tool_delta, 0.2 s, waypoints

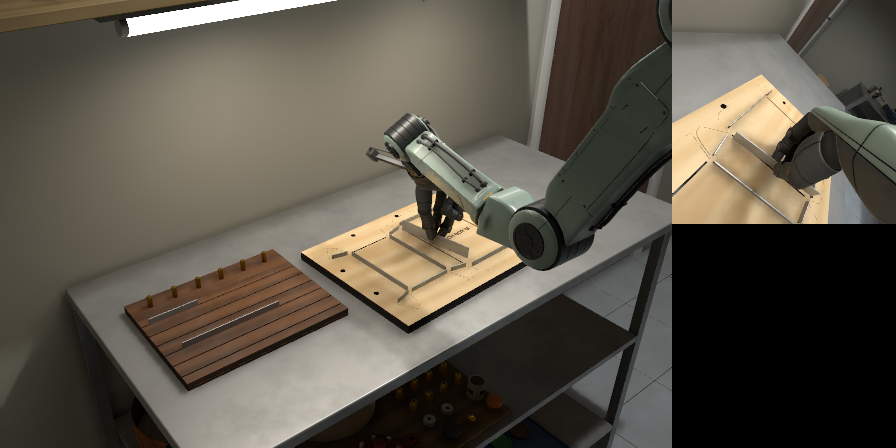R 204 741 1243, 0 99 -12, 73 9 68, 0, tips 20 47 148, 31 64 150, 8 63 150, -13 52 67. Camera 798, 0 50 86, 100 1 0

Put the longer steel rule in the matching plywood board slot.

R500500504500500502500t501510497i499495498m500495498r500500500
